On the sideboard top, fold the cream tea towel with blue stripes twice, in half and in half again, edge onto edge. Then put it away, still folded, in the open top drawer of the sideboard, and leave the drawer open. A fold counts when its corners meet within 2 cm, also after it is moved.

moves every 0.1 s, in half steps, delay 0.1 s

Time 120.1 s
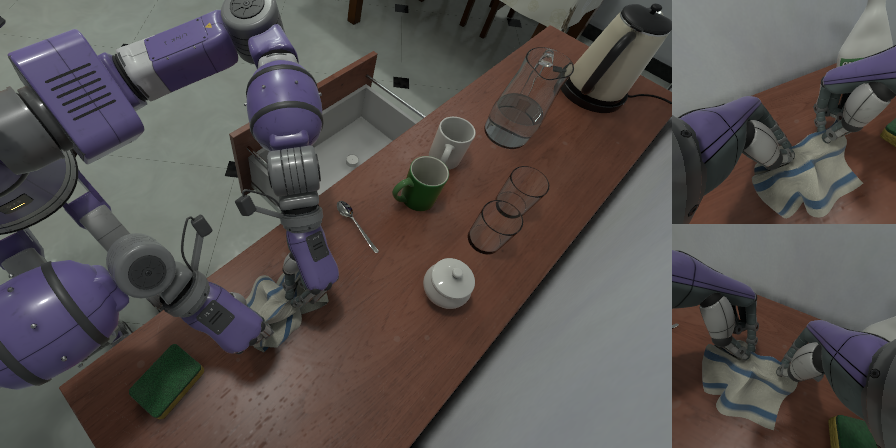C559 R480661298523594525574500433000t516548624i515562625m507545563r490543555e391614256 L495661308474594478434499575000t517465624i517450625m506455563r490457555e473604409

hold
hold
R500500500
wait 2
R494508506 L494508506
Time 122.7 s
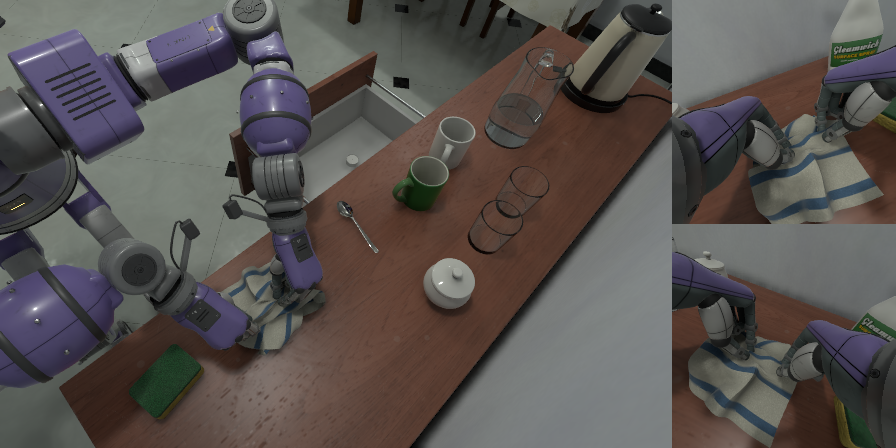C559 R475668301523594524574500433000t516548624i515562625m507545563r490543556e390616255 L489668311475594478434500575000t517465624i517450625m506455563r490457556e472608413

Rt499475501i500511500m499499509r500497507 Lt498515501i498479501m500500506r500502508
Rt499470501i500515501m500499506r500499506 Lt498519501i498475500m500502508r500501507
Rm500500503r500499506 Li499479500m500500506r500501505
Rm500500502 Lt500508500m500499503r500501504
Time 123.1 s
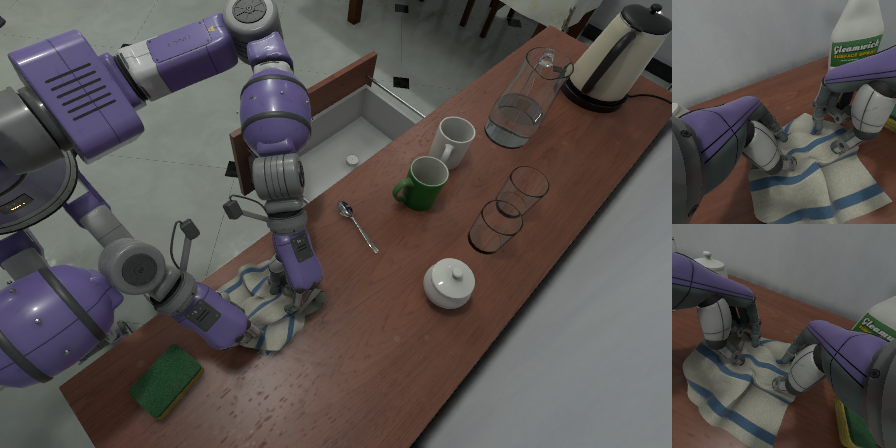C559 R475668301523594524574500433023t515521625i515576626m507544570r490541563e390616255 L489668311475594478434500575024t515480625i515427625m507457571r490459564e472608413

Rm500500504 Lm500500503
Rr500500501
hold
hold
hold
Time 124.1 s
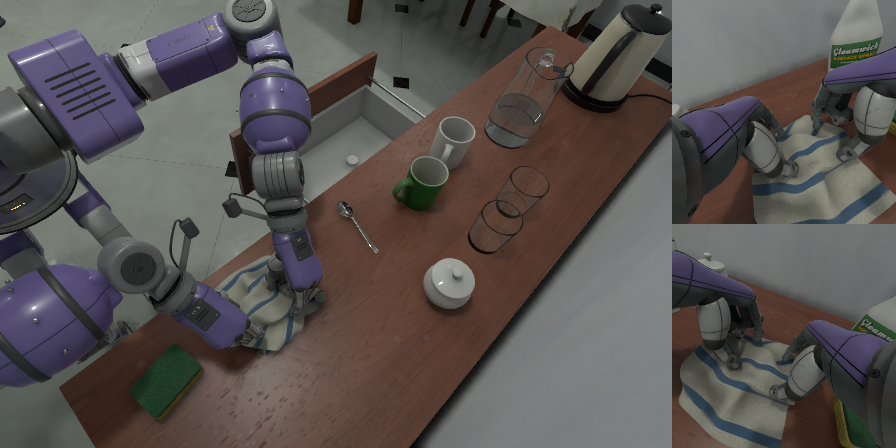C559 R475667301523594524574500433028t515517625i515577626m507544574r490540566e390616255 L489666311475594478434500575029t515483624i515423626m507457574r490460566e472608414

R500472500 L500472500
R500460500 L500460500
R495454487496496502500 L510456506503502496500
R485452465490492507500 L526450515509508491500
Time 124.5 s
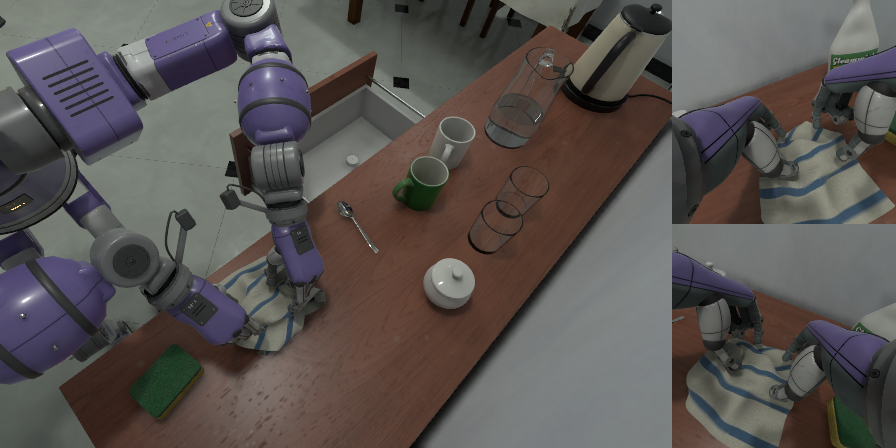C559 R474659301522595524574499433028t515517625i515577626m507544574r490540566e389611255 L490659312475594478434500575029t515483624i515423626m507457574r490460566e471606415

R480452450486490512500 L535454522511512487500
R481458449486488512500 L535458522511512487500
R486470462491490509500 L526470515508508489500
R492484481496496505500 L513484507
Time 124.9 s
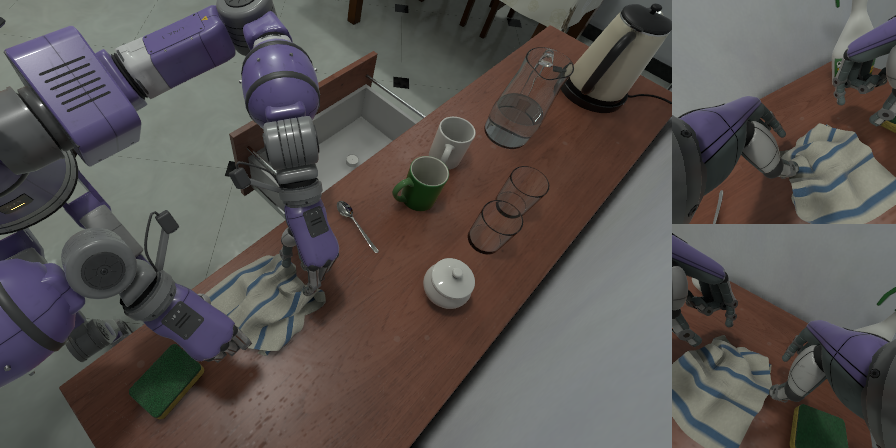C559 R470650290513598517580500439028t515517625i515577626m507544574r490540566e383605252 L497650317483598487440500580029t515483624i515423626m507457574r490460566e470604415

hold
L501500502
hold
hold
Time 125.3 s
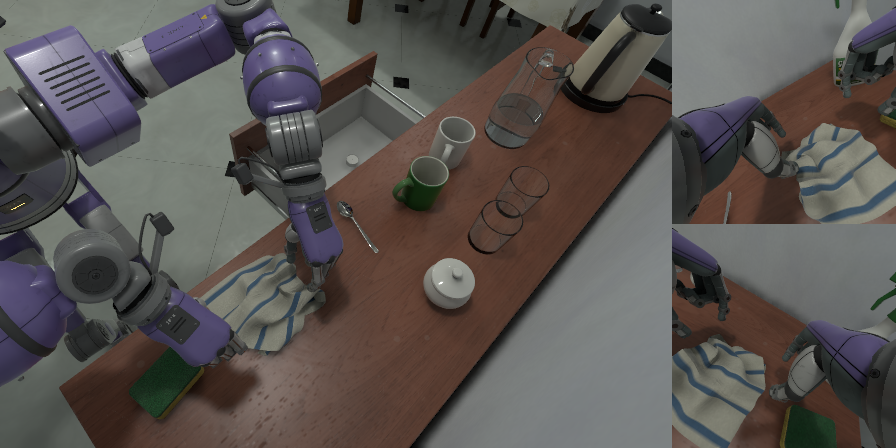C559 R470650290513598516579500439028t515517625i515577626m507544574r490540566e383605252 L497650317483598487440500580029t515483624i515423626m507457574r490460566e470604415

R500500500
R489494488499498498500t500497500i500502500 L487504498502502499500t500495500i500505500
R466482466500494496500 L461510496503504496500t501487498i501512498m500500499r500500499
R443470445500492491500 L433516490504508495500t500497500i500502500m500499500
R430466433501490490500 L412522488503510494500t500493499i500508499
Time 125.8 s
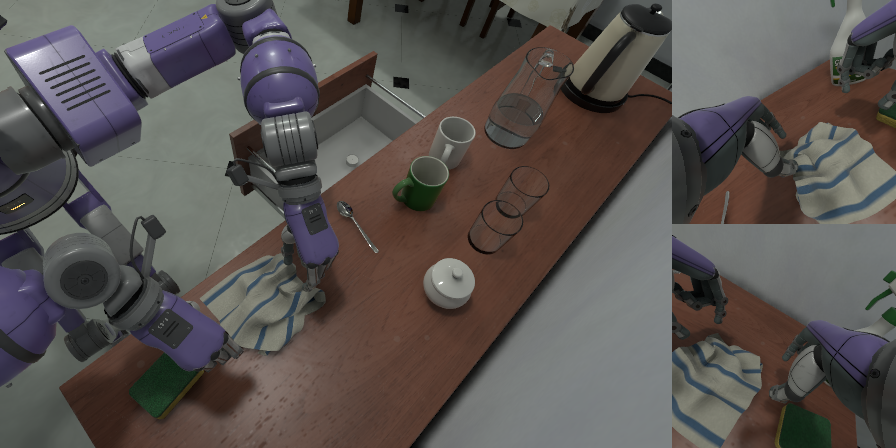C559 R466648286515598516581498441031t515515625i515579626m507544574r490540566e374604246 L492651316485598489442500581018t515476624i516431625m507457574r490460566e470603415

R435468439500490491500 L405530488505510493500t499503501i499497501
R449474452499492494500e424500468 L400540488505510493500r500500501
R466482466500494496500e444498480 L406544490506510494500
R478488476501496497500 L420540491504508495500
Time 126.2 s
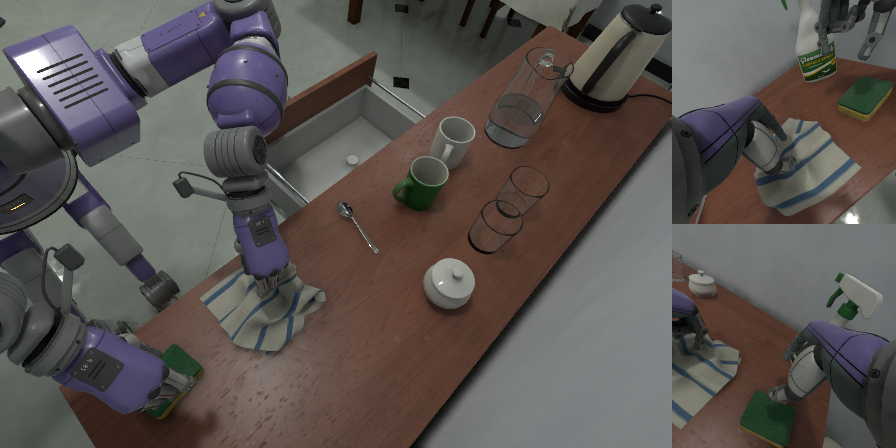C559 R454641274520597517584492446032t515514625i515579626m507544574r490540566e358605238 L473658314489599493448500585020t515477624i515429626m507456574r490460566e470600412

R488492486 L446526493t500501500
R494496494 L476512497500502500500
hold
hold
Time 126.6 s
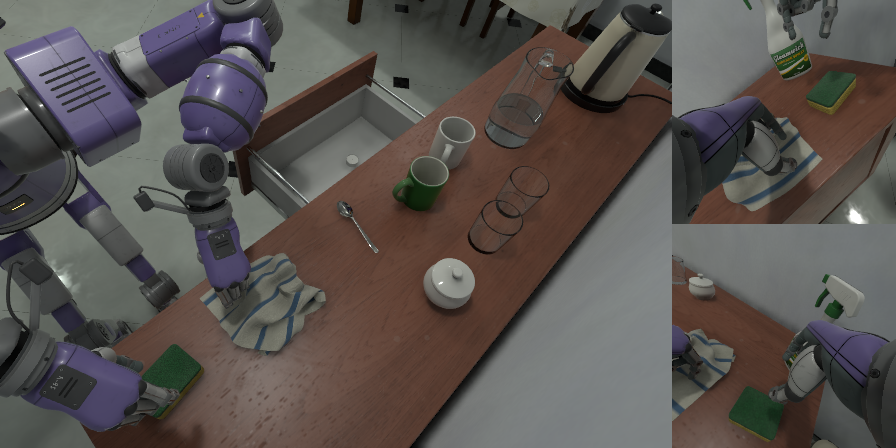C559 R451640272521596518585492447032t515514625i515579626m507544574r490540566e355605237 L463663313491599495450500587021t515478624i515428626m507456574r490460566e471599409

hold
hold
L500500500
L500512500
L500530500
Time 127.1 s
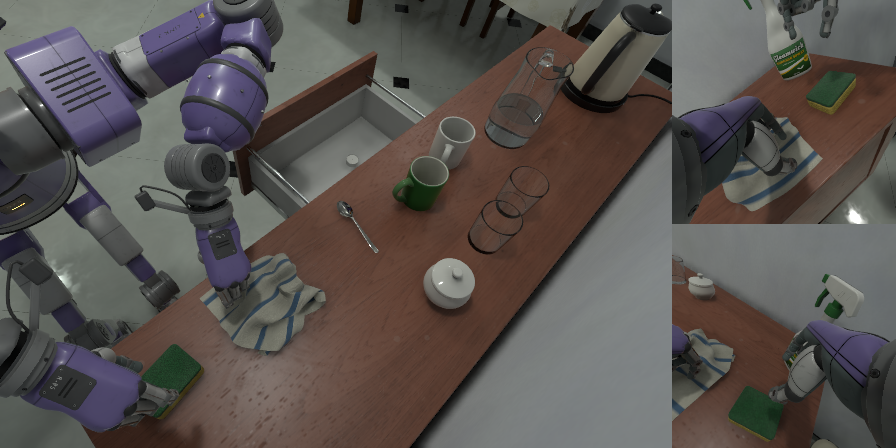C559 R451640272520596518585492447032t515514625i515579626m507544574r490540566e355605237 L464663313491599495450500587021t515478624i515428626m507456574r490460566e471599409

L500540500
L500536500
L500528500
L500522500
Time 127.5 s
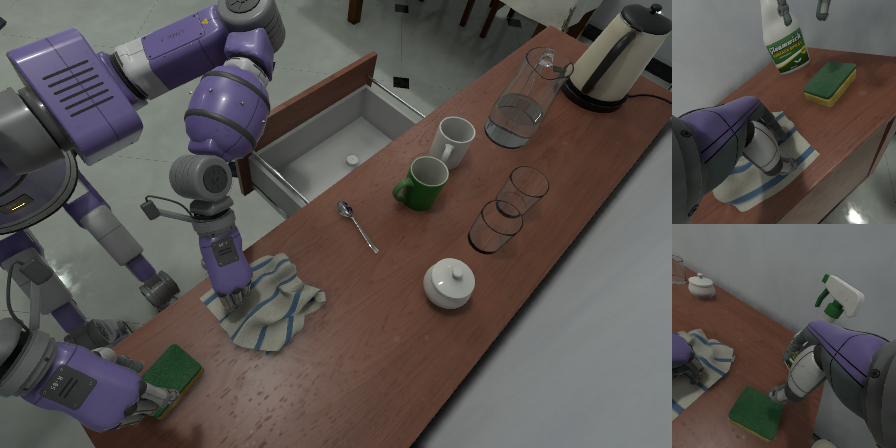C559 R451640272520596518585492447032t515514625i515579626m507544574r490540566e355605238 L464670313490599495450500587021t515478624i515428626m507456574r490460566e473601408

L500514500
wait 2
Lt501497500i500503500
Lt501495500i500506500
hold
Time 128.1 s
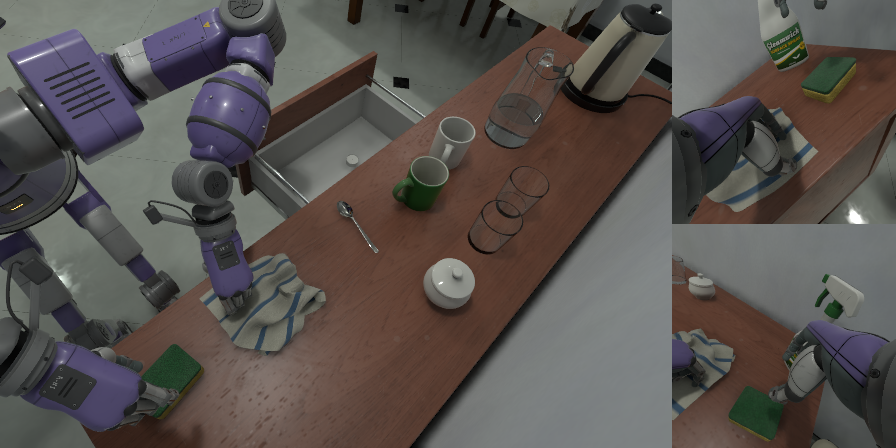C559 R451640272520596518585492447032t515514625i515579626m507544574r490540566e355605237 L464672313491599495450500587021t515478624i515429626m507456574r490460566e473601407

Lt500495500i500506500
Lt500495500i500506500
Li501507500
Lt500495500i501507500
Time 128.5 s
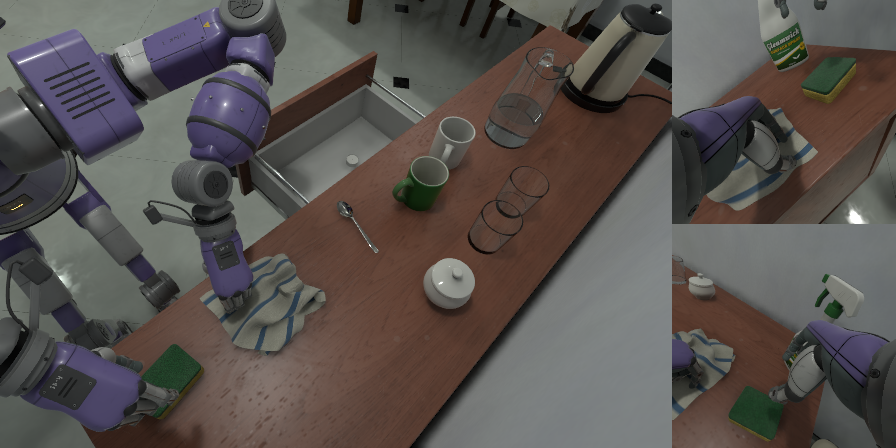C559 R451640272520596518585492447032t515514625i515579626m507544574r490540566e355605237 L464672313491599494450500587012t515472625i515436626m507456574r490460566e473601407

Lt500495500i501508500
Lt500495500i501507500
Lt500495500i501508499
Lt500495500i501509499
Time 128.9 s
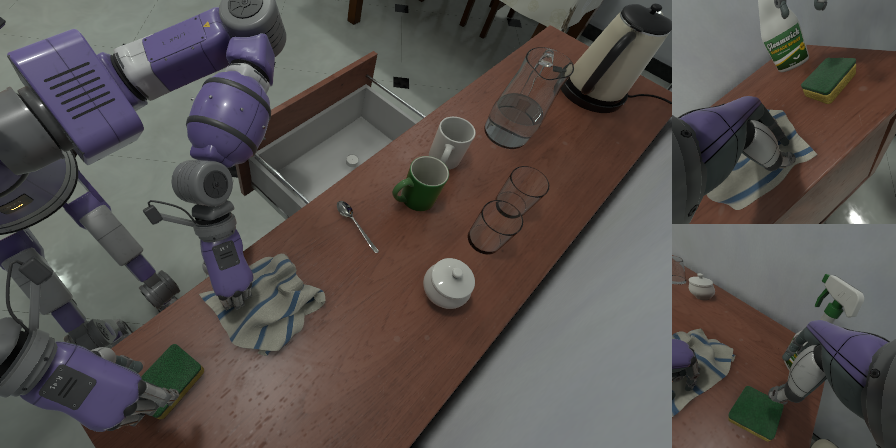C559 R451640272520596518585492447032t515514625i515579626m507544574r490540566e355605237 L464672313491599494450500587005t515468625i516442627m507456574r490460566e473601407

Lt500494499i501508498
Lt500494500i501506499
Lt500494500i501504499
Lt499500500
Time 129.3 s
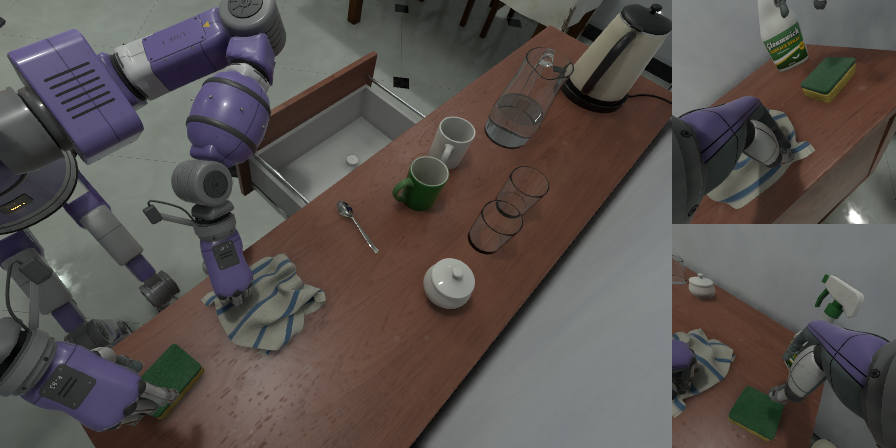C559 R451640272521596518585492447032t515514625i515579626m507544574r490540566e355605237 L463672313491599495450500587000t515465625i517449625m507456574r490460566e473601407

Lt500495498i500502499
Lt500490497i501507497m500500499r500500498
Lt501486496i502511496m500500497r500500497
Lt501485495i502513495
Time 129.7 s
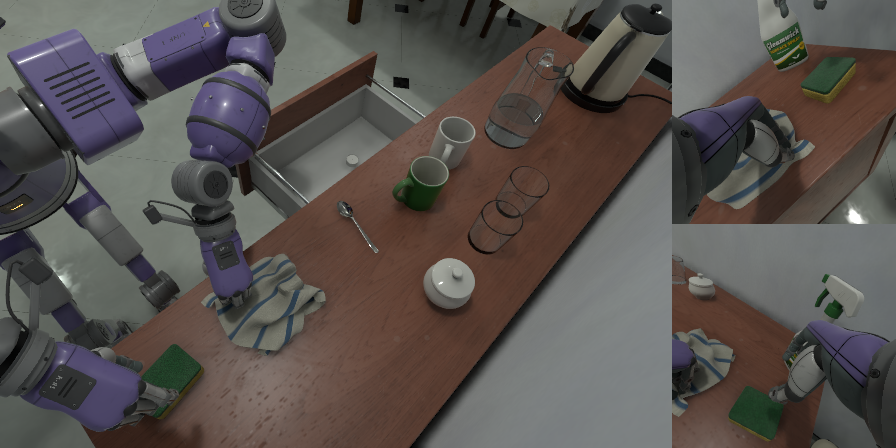C559 R451640272520596518585492447032t515514625i515579626m507544574r490540566e355605237 L463672313490599495450500587000t516463625i517449625m507456574r490460566e473601407

Lm500500497r500500497
Lm500500497r500500497
Lm500500497
Lm500500497r500500497
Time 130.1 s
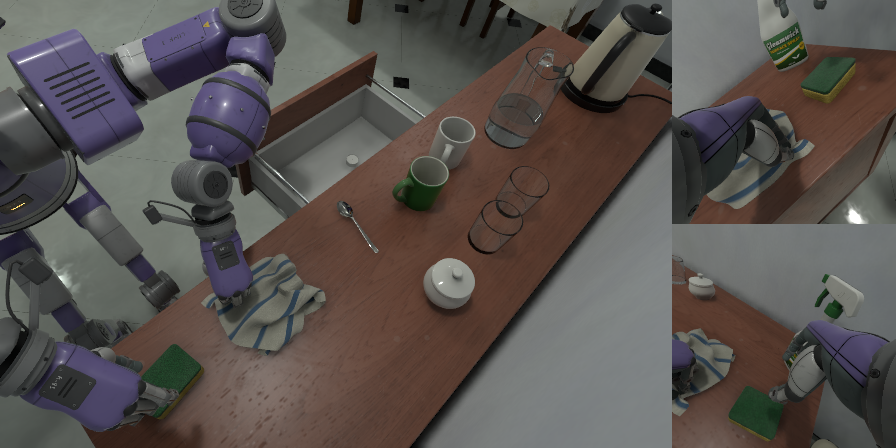C559 R451640272521596518585492447032t515514625i515579626m507544574r490540566e355605237 L463672313490599495450500587000t515463625i517450625m507456570r490460562e473601407

L503502501m500500497e502510504
L507482501m500500497r500499497
L511460503m500500497r500499497
L513442502m500500497
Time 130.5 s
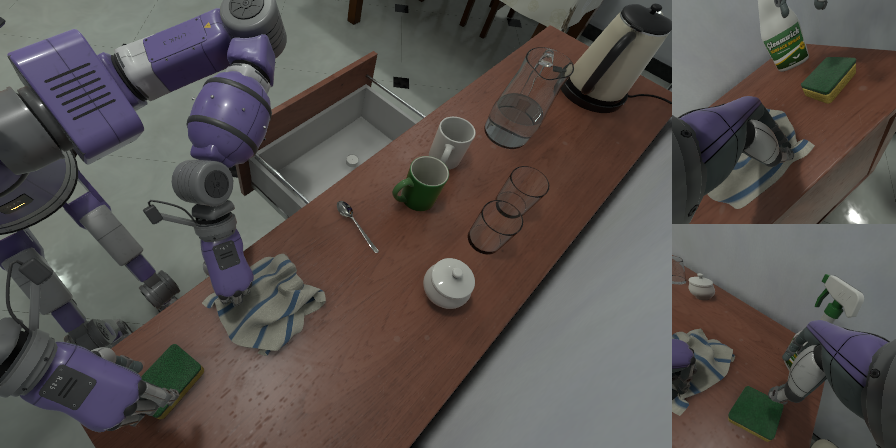C559 R451640272520596518585492447032t515514625i515579626m507544574r490540566e355605238 L464670313490599495450500587000t515463625i517450625m507456566r490459558e472601409

L513440502r500499498
L517440502m500499498
L520440503499500498500r500498499
L522434504497502499500
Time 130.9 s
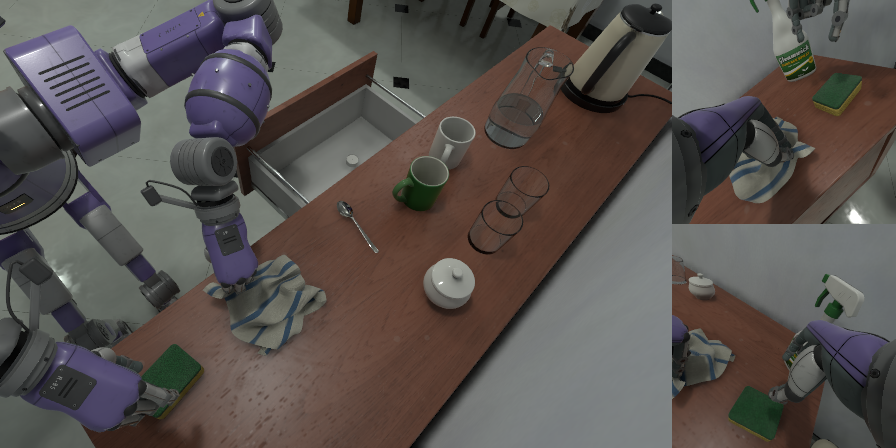C559 R451640272520596518585492447032t515514625i515579626m507544574r490540566e355605238 L468656314491599494450500587000t515463625i517450625m507455563r490458556e469599413

L528430505497502499500
L537422505496502500500
L541420505495500498500
L544418506495500498500
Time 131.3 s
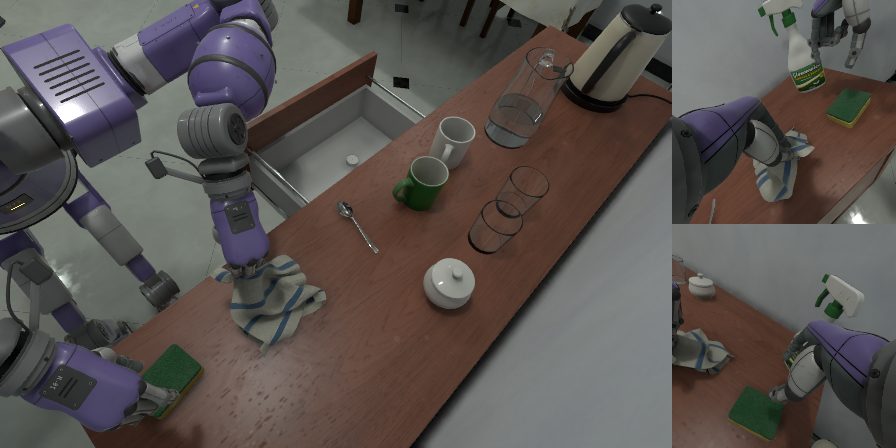C559 R451640272520596518585492447032t515514625i515579626m507544574r490540566e355605237 L474642314491599492451503587000t515463625i517450625m507455563r490457556e467597416

L544418506495502498500
L544416506495502498500
L541416505495502498500
L535416506495500498500
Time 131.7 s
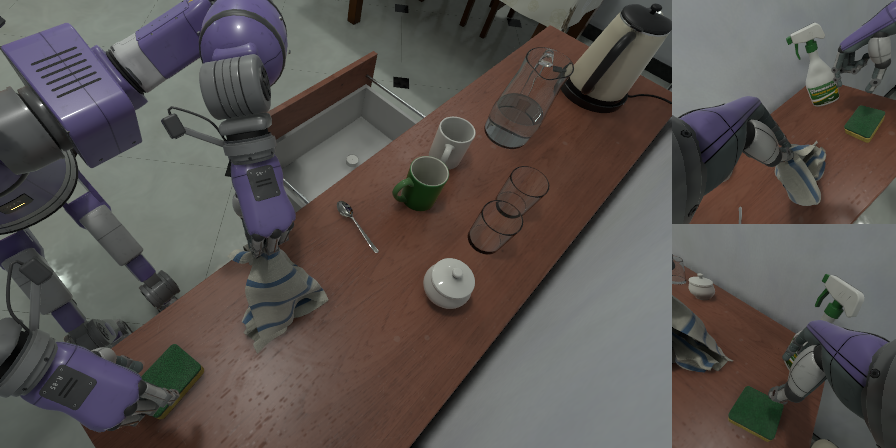C559 R451640272520596518585492447032t515514625i515579626m507544574r490540566e355605237 L483624316492599488452507588000t515463625i517450625m507455563r490457556e466594416

L529420507496500497500e496480488
L526418506496500497500
L525420505497502499500
L522418504495502498500
